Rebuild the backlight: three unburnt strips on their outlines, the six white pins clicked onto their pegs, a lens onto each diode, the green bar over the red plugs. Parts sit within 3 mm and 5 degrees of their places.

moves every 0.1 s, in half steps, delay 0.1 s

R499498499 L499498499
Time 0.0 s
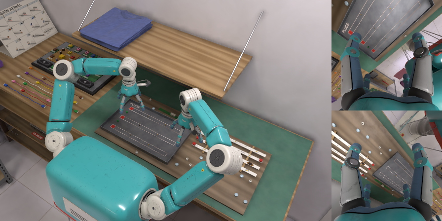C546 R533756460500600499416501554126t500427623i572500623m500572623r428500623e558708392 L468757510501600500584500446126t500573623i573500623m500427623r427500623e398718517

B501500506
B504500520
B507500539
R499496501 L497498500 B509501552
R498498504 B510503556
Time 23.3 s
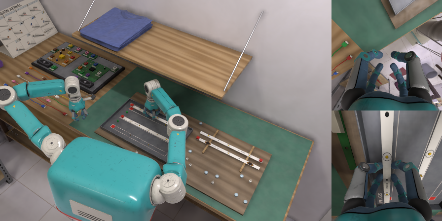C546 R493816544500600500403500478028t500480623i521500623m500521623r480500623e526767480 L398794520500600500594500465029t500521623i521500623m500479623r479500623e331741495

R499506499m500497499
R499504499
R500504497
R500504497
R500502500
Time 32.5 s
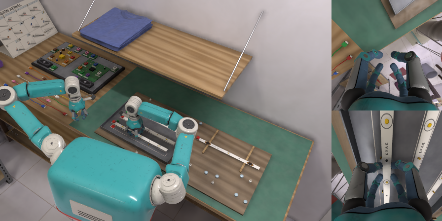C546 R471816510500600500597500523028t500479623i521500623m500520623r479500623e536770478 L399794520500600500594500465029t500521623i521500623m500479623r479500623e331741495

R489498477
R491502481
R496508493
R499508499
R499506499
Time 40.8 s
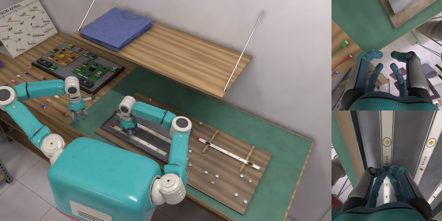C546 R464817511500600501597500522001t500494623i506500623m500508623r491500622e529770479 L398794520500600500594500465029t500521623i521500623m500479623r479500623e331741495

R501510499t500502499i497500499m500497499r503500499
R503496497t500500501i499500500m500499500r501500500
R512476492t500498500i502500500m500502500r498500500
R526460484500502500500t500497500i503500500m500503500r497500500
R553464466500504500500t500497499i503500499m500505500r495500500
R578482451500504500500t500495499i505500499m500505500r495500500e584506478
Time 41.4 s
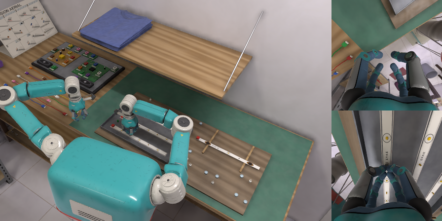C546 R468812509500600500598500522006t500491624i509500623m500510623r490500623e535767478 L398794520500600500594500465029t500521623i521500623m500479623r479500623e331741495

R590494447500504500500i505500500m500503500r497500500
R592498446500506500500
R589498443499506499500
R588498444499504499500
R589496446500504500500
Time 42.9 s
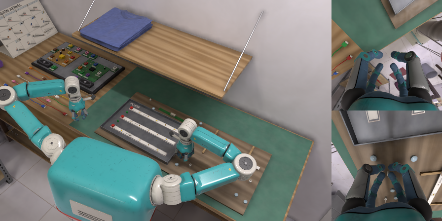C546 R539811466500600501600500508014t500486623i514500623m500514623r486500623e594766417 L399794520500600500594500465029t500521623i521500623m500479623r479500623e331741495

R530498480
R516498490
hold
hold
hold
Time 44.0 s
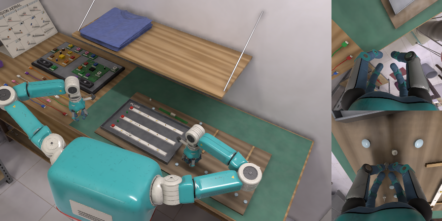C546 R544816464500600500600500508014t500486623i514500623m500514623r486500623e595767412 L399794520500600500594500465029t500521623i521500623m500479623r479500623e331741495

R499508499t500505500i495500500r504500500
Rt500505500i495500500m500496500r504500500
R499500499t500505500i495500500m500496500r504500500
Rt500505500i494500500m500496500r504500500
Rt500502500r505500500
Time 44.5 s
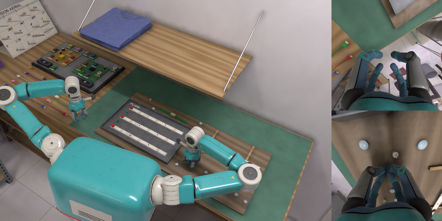C546 R543818463500600500600500508002t500493623i507500624m500509623r491500623e595768412 L398794520500600500594500465029t500521623i521500623m500479623r479500623e331741495

Rt500501499i497500498m500498499r502500499
Rt500504497i493500495m500494496r505500496
Rr505500496
R500486500i494500497r505500497
R499472501m500495498
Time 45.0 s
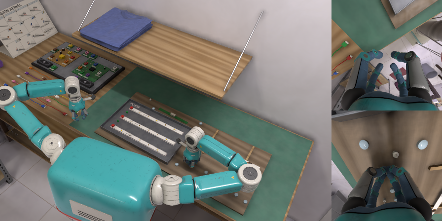C546 R543818463500600500600500508001t500494623i506500623m500508623r492500623e595768412 L398794520500600500594500465029t500521623i521500623m500479623r479500623e331741495

R488458511500502500500
R473454523e492488546
R451466544e481498582
R435482562
R425494572
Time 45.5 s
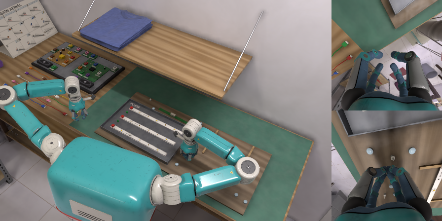C546 R536809470500600500600500507001t500494623i506500624m500509623r492500623e591767429 L398794520500600500594500465029t500521623i521500623m500479623r479500623e331741495

R423496573
R423498570
R423498570
R425498572e431486582
R425498572t500503499m500494497e432472570
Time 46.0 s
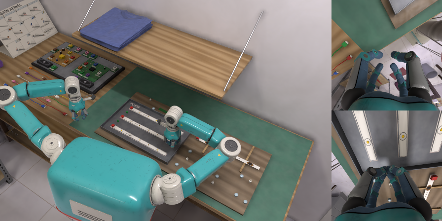C546 R516809490500600500600500507001t500494623i506500624m500509623r492500623e574768455 L399794520500600500594500465029t500521623i521500623m500479623r479500623e331741495

R425496572e429482565
R423496570e421494562 Le500494497
R423498570e416498557
R425496572e412492550
R426500570e408496546
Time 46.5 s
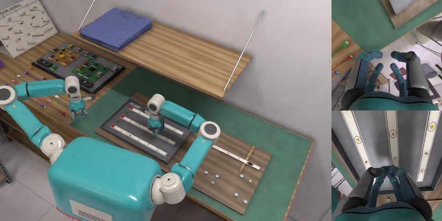C546 R495809510500600500600500507001t500494623i506500624m500508623r492500623e552765471 L398794520500600500594500465029t500521623i521500623m500479623r479500623e331740495

R426498570
R433500561
R442498552
R462506536
R480510519
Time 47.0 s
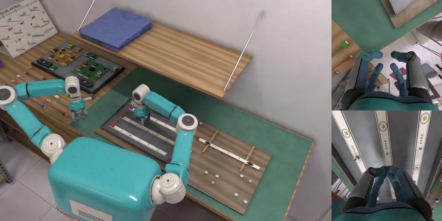C546 R478809526500600500600500507001t500494623i506500624m500508623r492500623e530764479 L398794520500600500594500465029t500521623i521500623m500479623r479500623e331741495

R493508507
hold
hold
hold
hold
R496506501
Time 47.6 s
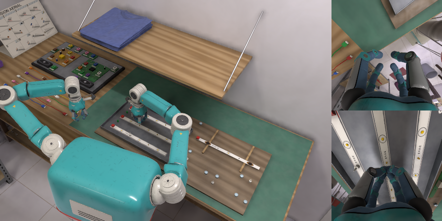C546 R476811528500600500600500507001t500494623i506500624m500508623r492500623e529765479 L399794520500600500594500465029t500521623i521500623m500479623r479500623e331741495

R493514504
R494514503
R497510500
R499506499
R499504499
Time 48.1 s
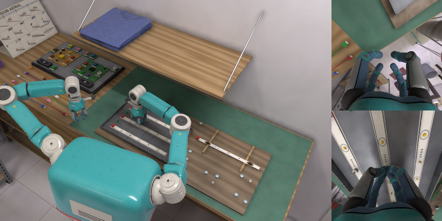C546 R475814529500600500600500507001t500494623i506500624m500508623r492500623e528766479 L399794520500600500594500465029t500521623i521500623m500479623r479500623e331741495

R499506499
R500512497
R500516497
R501518499i496500498m499494497
R499522499
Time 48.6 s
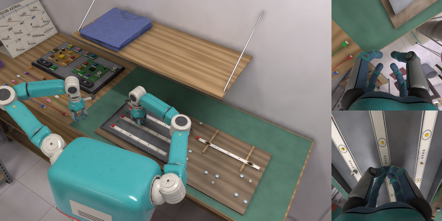C546 R475816529500600501600500507001t500494623i506500623m500508623r492500623e528767479 L398794520500600500594500465029t500521623i521500623m500479623r479500623e331741495

R499526499m499494497
Rt500503498i494500497
R499522499
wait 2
R500508497t500502499i497500499m500497499r503500499
R502494496t500500501i499500500m500499500r501500500
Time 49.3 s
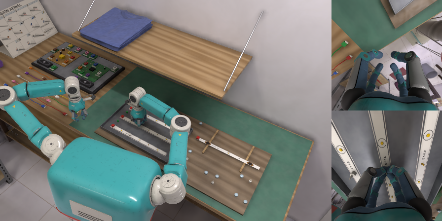C546 R475817529500600501600500507001t500494623i506500623m500509623r491500623e528768479 L398795520500600500594500465029t500521623i521500623m500479623r479500623e331741495

R512476489t500498500i501500500m500502500r498500500
R526460475t500497500i503500500m500503500r497500500
R551464455t500497499i503500499m500505500r495500500
R572482437t500495499i506500499m500505500r494500500
R584496429m500503500r497500500
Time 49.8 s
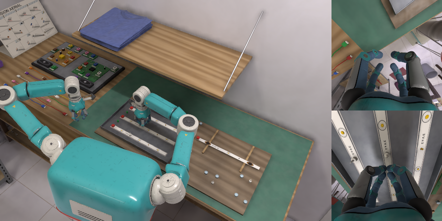C546 R485811520500600501600500507010t500489623i510500623m500513623r488500622e542765476 L398794520500600500594500465029t500521623i521500623m500479623r479500623e331741495

R584496426i504500500
R581496426t500498500
R581498426
R582498427
R584498426
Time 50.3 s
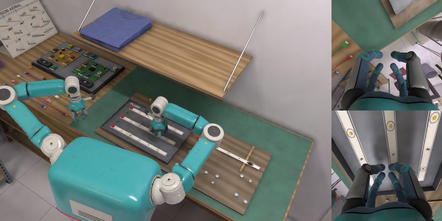C546 R508811501500600501600500507015t500486623i514500623m500514623r486500622e568766461 L399794520500600500594500465029t500521623i521500623m500479623r479500623e331741495

R582498427r500500501
R582498427
R582496427
R581496428
R574498435
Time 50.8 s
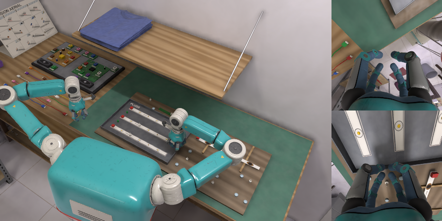C546 R530811482500600501600500507015t500486623i514500623m500514623r486500623e587765437 L399794520500600500594500465029t500521623i521500623m500479623r479500623e331741495

R562498444
R545498460
R528498474
R513498488
hold
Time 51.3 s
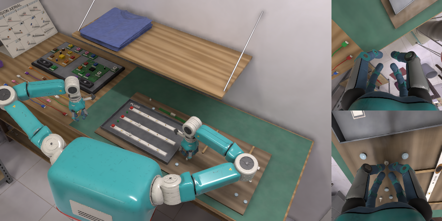C546 R541811472500600500600500507015t500486623i514500623m500514623r486500623e593763422 L399794520500600500594500465029t500521623i521500623m500479623r479500623e331741495

hold
hold
hold
R496510501
R493524501
R494528500
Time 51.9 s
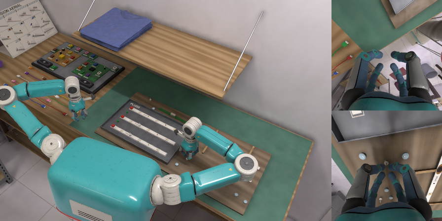C546 R540814472500600500600500507015t500486623i514500623m500514623r486500623e593765422 L398794520500600500594500465029t500521623i521500623m500479623r479500623e331741495

R497522500t500503500i496500500m500496500r505500500
R497514500t500504501i495500500r506500500
R500508500t500504500i495500500m500496500
Rt500505500i494500500m500495500r506500499
R501500499t500505500i494500500m500495500r506500499
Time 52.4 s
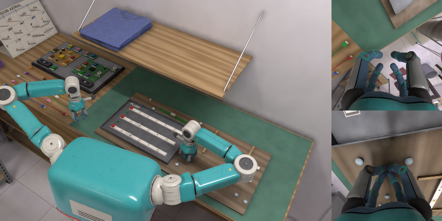C546 R540818473500600500600500507006t500490623i509500624m500510623r492500624e593767423 L399794520500600500594500465029t500521623i521500623m500479623r479500623e331741495

Rt500505500i494500500m500495500r506500500
Rt500500499i499500499m500494499r501500499
Rt500503497i494500496m500496497r506500496
R499500499t500504497i492500495m500495496r507500495
R499496499m500497497
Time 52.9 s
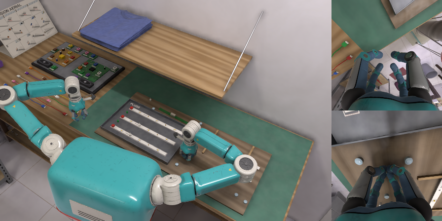C546 R540818473500600500600500507001t500492623i508500624m500507623r493500623e593767423 L399794520500600500594500465029t500521623i521500623m500479623r479500623e331741495

R499484499i493500497r506500497
R499470501
R491458517m500496498
R482454536
R469468563
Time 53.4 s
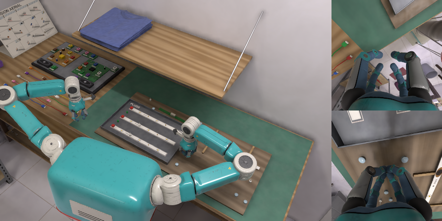C546 R538810477500600500600500507001t500492623i507500624m500507623r493500623e591764427 L399794520500600500594500465029t500521623i521500623m500479623r479500623e331741495

R457484585
R452494598
R451496599
R452498598
R452498598
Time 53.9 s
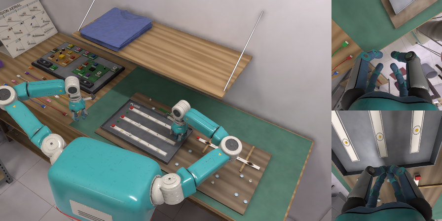C546 R526808502500600499600500507001t500493623i507500624m500507623r493500623e577767452 L399794520500600500594500465029t500521623i521500623m500479623r479500623e331741495

R452498598
R454498596
R457498588
R464502573
R476506550i493499496m500497499r507499497
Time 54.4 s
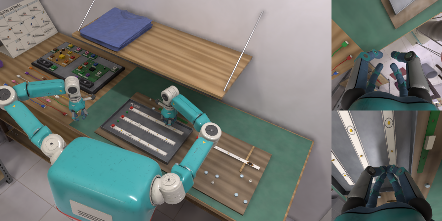C546 R514809526500600499600500507001t500493623i507500624m500507623r493500623e557766469 L398794520500600500594500465029t500521623i521500623m500479623r479500623e331741495

R488510528
R496508510
hold
hold
hold
hold
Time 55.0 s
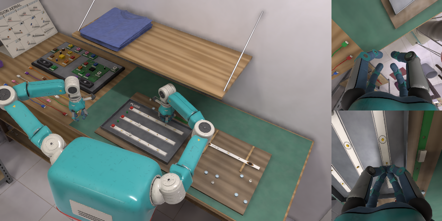C546 R513811530500600500600500507001t500493623i507500624m500507623r493500624e554767471 L399794520500600500594500465029t500521623i521500623m500479623r479500623e331741495

R499504499
R497512500t500503499i493499496r507499496
R497514500
R500510500
R500506500
R499504499
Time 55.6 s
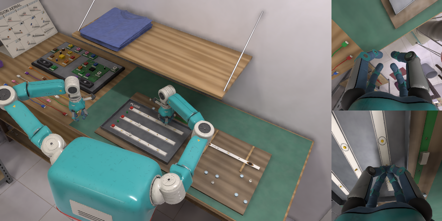C546 R512814530500600500600500507001t500492623i507500624m500507623r493500624e554769471 L399794520500600500594500465029t500521623i521500623m500479623r479500623e331741495

R499506499
R500510497
R500514497
R501520499
R501524499i493499497r507499497
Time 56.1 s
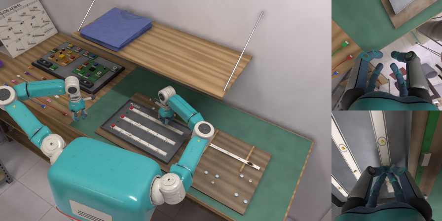C546 R512815530500600501600500507001t500493623i507500623m500507623r493500623e554769471 L398794520500600500594500465029t500521623i521500623m500479623r479500623e331741495

R501526499i493499497r507499497
R501526499m500495497r506500497
R501526499
hold
hold
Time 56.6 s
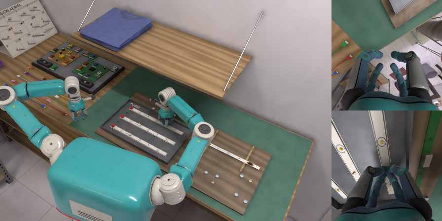C546 R512817530500600501600500507001t500493623i507500623m500507623r493500623e554770471 L398794519500600500594500465029t500521623i521500623m500479623r479500623e331741495

R500508497t500502499i497500499m500498499r503500499
R503494497t500499500i499500500m500500501r501500500
R513476493t500498500i501500500m500501500r498500500
R530460485t500497500i503500500m500503500r497500500
R560466473t500498499i504500499m500504499r495500499
R587482464t500497499i506500500m500505500r494500500
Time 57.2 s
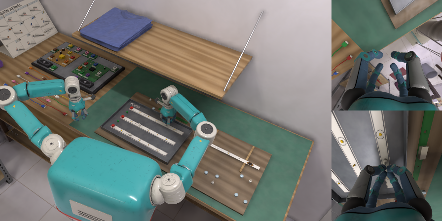C546 R519811527500600500600500507007t500489623i510500623m500509623r491500623e559767468 L398794520500600500594500465029t500521623i521500623m500479623r479500623e331741495

R600496457m500504500
R600496457i503500500m500503501
R599496456
R600496457
R600498457m500501500
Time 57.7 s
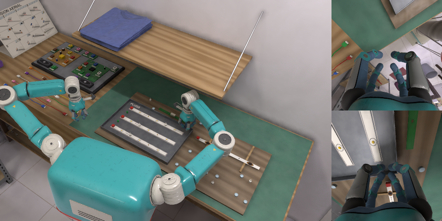C546 R546811516500600500600500507014t500486623i514500623m500513623r486500623e578767452 L399794520500600500594500465029t500521623i521500623m500479623r479500623e331741495

R600498457
R599498459
R596498459
R580498465
R560496473
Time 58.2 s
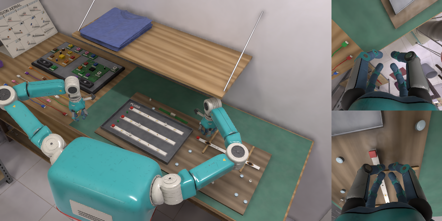C546 R571811506500600500600500507014t500486623i514500623m500514623r486500623e588767436 L399794520500600500594500465029t500521623i521500623m500479623r479500623e331741495

R536496483
R522498488
hold
R501496499
hold
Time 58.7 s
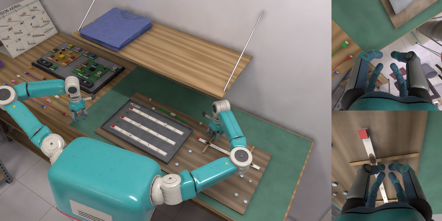C546 R577811504500600500600500507014t500486623i514500623m500514623r486500623e589766433 L399794520500600500594500465029t500521623i521500623m500479623r479500623e331741495

hold
B500500499
B500500491
B500500476
R502498496 L501498499 B500500458
R503498494 B500498445
